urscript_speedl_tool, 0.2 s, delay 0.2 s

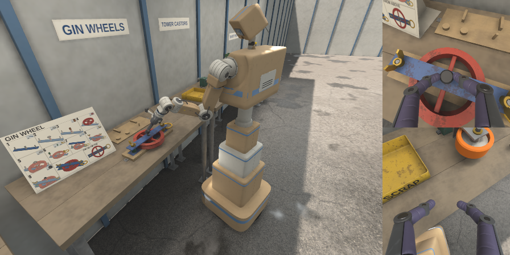R 317 539 1748, -22 84 50, 92 0 40, 43, tips 0 -31 146, 0 29 146. L -301 590 981, -60 79 10, 17 0 98, 23, tips 0 21 145, 0 -18 146. Base. Camera 678, -2 51 86, 100 4 0

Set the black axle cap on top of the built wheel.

speedl(in_tool([0.000, 0.000, 0.000, 0.00, 0.00, 0.00]), a=5) # right
rq_move(167) # right
set_thumb([0.000, 0.000, 0.000]) # right
set_index([0.000, 0.000, 0.000]) # right
speedl(in_tool([-0.014, -0.001, 0.021, 0.00, -0.02, 0.00]), a=5) # left
rq_move(239) # left
set_thumb([0.000, 0.000, 0.000]) # left
set_index([0.000, 0.000, 0.000]) # left
set_base([0.000, 0.000, 0.00])
